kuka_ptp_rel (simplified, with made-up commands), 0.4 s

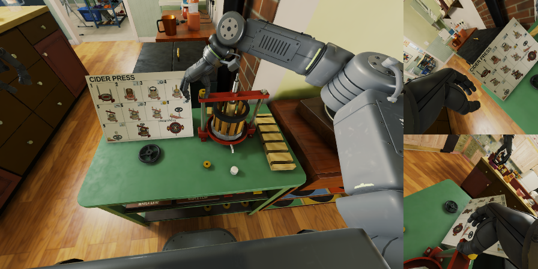R joints 98 31 -87 84 118 -68 -39, 530 -29 239, 0 0 -100, 0 100 0, 46, tips 14 8 104, 18 66 105, 3 66 105, -11 67 102, -23 68 92. L joints 121 80 -91 101 95 -81 11, 480 399 341, 0 -1 -100, -98 20 0, 20, tips 12 -23 105, 20 -55 106, 5 -56 105, -8 -33 56, -18 -33 50. Torso joints 616. Base. Head -6 52. Camera 128 -6 539, 62 -6 -78, -10 -99 0

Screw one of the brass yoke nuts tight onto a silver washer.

R: PTP_REL {A1 0.50, A2 -0.23, A3 -0.94, A4 -0.24, A5 0.61, A6 0.57, A7 -0.32}
R: GRIP(41.0)
R: SET_thumb({thumb_x -2.5, thumb_y 2.0, thumb_z 0.0})
L: PTP_REL {A1 -0.10, A2 0.11, A3 -0.07, A4 0.15, A5 -0.06, A6 0.17, A7 0.02}
L: GRIP(20.3)
SET_torso({t1 1.2})
